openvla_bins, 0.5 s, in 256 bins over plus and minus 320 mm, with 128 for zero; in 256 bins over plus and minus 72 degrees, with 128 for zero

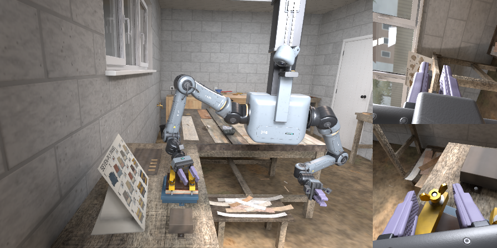R 22 257 1015, 44 67 -60, -85 9 -52, 52. L 635 359 1030, -14 24 -96, -3 97 25, 20. Base. Camera 597, 3 -97 -24

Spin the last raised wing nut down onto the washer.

129 125 125 190 121 164 140 128 128 128 128 128 128 54 128 128 128
